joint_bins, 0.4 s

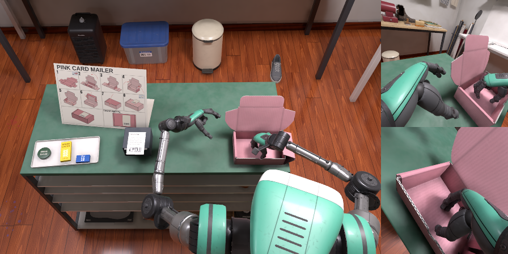R joints 70 27 -75 95 49 -68 36, 523 4 860, -10 -5 -99, 86 49 -11, 40, tips 15 19 124, 23 73 125, 7 75 125, -10 40 66, -22 39 60. L joints 38 40 -13 81 96 -66 1, 578 213 967, -12 -78 -62, -96 25 -13, 89, tips 15 5 124, 24 -98 125, 6 -98 125, -10 -40 66, -22 -39 60. Torso joints 252. Base. Camera -267 216 2237, 55 6 -83, 8 -100 -2

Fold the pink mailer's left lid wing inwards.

128 128 128 128 128 128 128 134 128 128 128 129 129 128 128 128 128 128 128 128 128 128 128 130 128 123 125 106 151 188 235 128 128 128 128 128 128 128 128 128 128 128 128 128 128 128 128 128 128 128
